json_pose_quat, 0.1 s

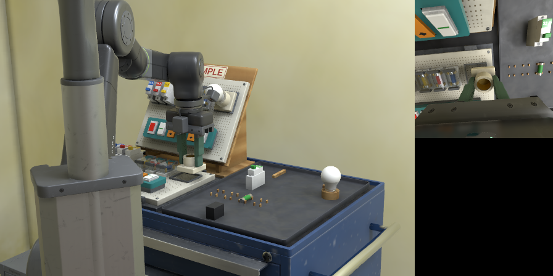R 468 -359 74, -1 0 -100, -84 -54 1, 37. Base. Camera -986 140 547, 90 -34 -26, -36 -93 -2
{"arm": {"position": [0.468, -0.359, 0.074], "rotation": [0.004, 0.876, -0.482, -0.002], "gripper": 0.037}, "base": [0.000, 0.000, 0.000]}

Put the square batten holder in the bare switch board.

{"arm": {"position": [0.485, -0.351, 0.064], "rotation": [-0.001, 0.878, -0.478, -0.002], "gripper": 0.027}}
